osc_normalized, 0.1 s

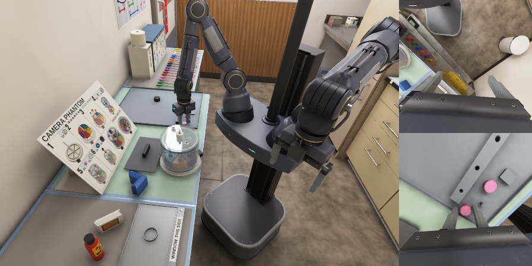R 265 -325 27, 0 0 -100, -100 9 0, 36. L 397 323 307, 0 0 -100, 0 100 0, 110. Base. Camera 854 459 758, -52 -58 -63, -76 64 4

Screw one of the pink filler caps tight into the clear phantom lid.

[0.000, 0.000, 0.000, 0.000, 0.000, 0.000, 0.99, 0.000, 0.000, 0.000, 0.000, 0.000, 0.000, -1.00, 0.000, 0.000, 0.000]
